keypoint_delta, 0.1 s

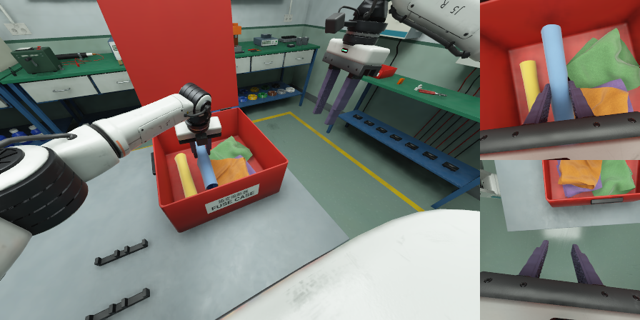R 239 231 413, -7 100 -3, -21 2 98, 51. L -145 412 451, -15 94 31, 93 3 36, 37. Base. Head -25 45. Camera 1302, 0 71 71, 100 0 0

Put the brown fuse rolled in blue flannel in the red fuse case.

R500500500 L498511501491501495509501503 B500500500
